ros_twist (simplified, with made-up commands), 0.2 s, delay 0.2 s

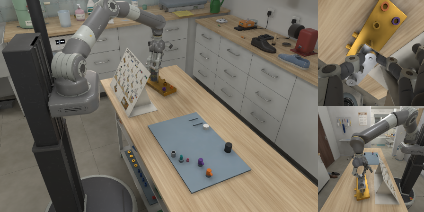R 530 533 174, 0 1 -100, -52 -85 -1, 22, tips 0 -25 176, 30 94 176, 0 21 177, -30 98 175. Base. Camera 268 -1061 936, 14 81 -57, 99 -17 0

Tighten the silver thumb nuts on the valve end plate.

twist: {linear: {x: 0.001, y: 0.000, z: 0.015}, angular: {x: 0.00, y: 0.00, z: 1.29}}
gripper: {position: 0.032}
thumb: {thumb_x: 0.000, thumb_y: -0.015, thumb_z: 0.000}
index: {index_x: 0.000, index_y: 0.032, index_z: -0.017}
middle: {middle_x: 0.000, middle_y: 0.016, middle_z: 0.000}
ring: {ring_x: 0.000, ring_y: 0.033, ring_z: -0.020}
cmd_vel: {linear: {x: 0.000, y: 0.000}, angular: {z: 0.00}}
